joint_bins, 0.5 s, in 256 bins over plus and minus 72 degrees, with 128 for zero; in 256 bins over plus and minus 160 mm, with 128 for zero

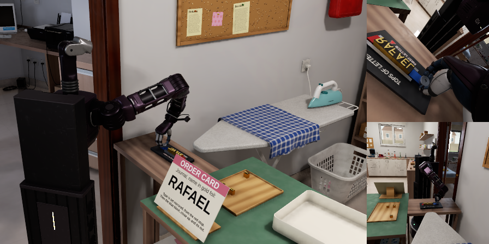R joints -64 135 23 86 -31 74 36, 401 -291 891, 1 0 -100, -83 55 -1, 25, tips 13 20 104, 20 58 105, 6 57 105, -8 34 56, -17 33 50. Torso joints 650. Base. Camera -1348 -766 1805, 89 20 -40, 23 -97 3

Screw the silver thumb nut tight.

146 109 111 146 147 88 178 17 129 139 125 127 124 127 127 123 126 128 128 126 128 128 126 128 128 128 128
